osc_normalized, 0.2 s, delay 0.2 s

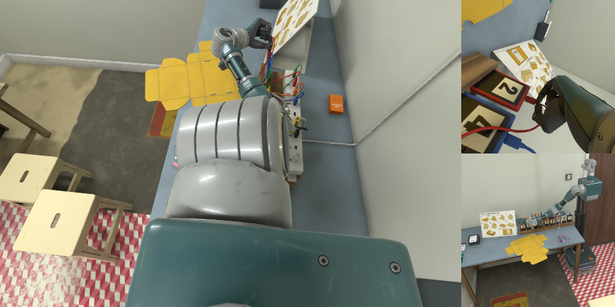R -42 -785 981, -96 -7 -29, 7 -100 -1, 0, tips 17 38 105, 19 54 107, 7 44 65, -10 42 58, -21 41 53. Base. Head -85 64. Camera 55 -68 1501, 4 -43 -90, -100 -9 0

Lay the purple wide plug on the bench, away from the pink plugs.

[-0.001, 0.002, 0.001, 0.000, 0.000, 0.000, 0.83, -0.004, 0.006, -0.003, -0.004, -0.006, 0.000, 0.000, -0.003, 0.012, 0.001, 0.001, 0.008, -0.001, -0.001, 0.007, 0.000, 0.000, 0.000, 0.000, 0.000]
